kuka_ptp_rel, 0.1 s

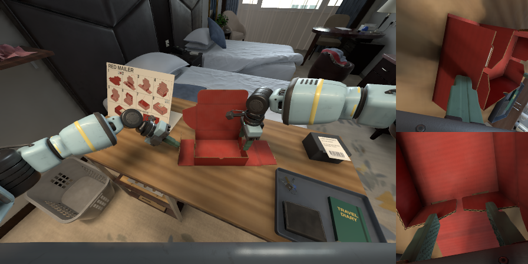R joints 124 33 -116 89 98 -70 -38, 552 -201 79, 1 -1 -100, 100 1 1, 64. L joints 91 40 -78 86 109 -55 33, 545 97 64, 0 -71 -71, 1 -71 71, 0. Torso joints 421. Base. Head 0 47. Camera 184 1 529, 68 0 -73, 0 -100 0

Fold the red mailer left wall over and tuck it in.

R: GRIP(65.2)
L: PTP_REL {A1 -0.50, A2 -0.01, A3 0.14, A4 -0.18, A5 0.07, A6 0.29, A7 -0.56}
L: GRIP(0.3)
